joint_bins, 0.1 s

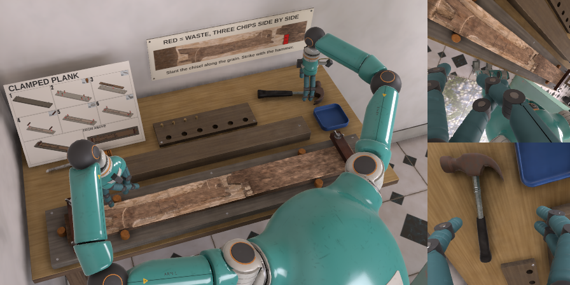R joints 117 89 -85 72 102 -89 -137, 571 -487 69, 2 -2 -100, -83 55 -3, 104, tips 0 -61 146, 12 60 147, -12 60 147. L joints 120 101 -56 94 -49 104 -46, 448 330 261, 2 -42 -91, 14 -90 42, 0, tips 0 -22 141, 12 -74 147, -12 8 151. Torso joints 336. Base. Camera -308 624 1376, 51 -39 -77, -61 -80 0

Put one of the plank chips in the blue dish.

128 131 131 148 127 129 143 181 128 129 128 128 125 128 128 125 128 128 128 128 128 128 128 128 255 128 127 129 128 128 128 128 128 128 128 128 128 128
